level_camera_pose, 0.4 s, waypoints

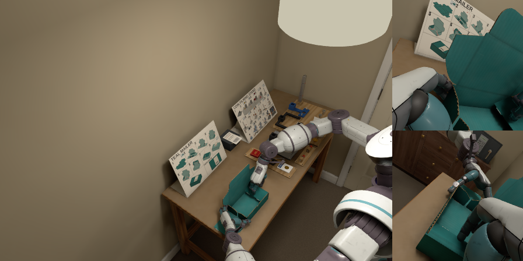R 250 1445 1071, 0 100 0, -67 -1 -74, 32, tips 21 22 153, 21 95 155, 8 54 93. L 116 1469 920, 58 53 62, 73 1 -69, 119, tips 22 16 150, 30 -135 149, 7 -135 153. Base. Camera 1493, -5 66 75, 100 8 0
R563861518500600500433499426032t500500500i500500500m500500500 L529867480558553562573501431119t500500500i500500500m500500500 B500500500

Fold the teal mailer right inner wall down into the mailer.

R561862517500600500432500426027t500505500i500497500 L529868480558553562573500432116t500499500i500501500m500500499
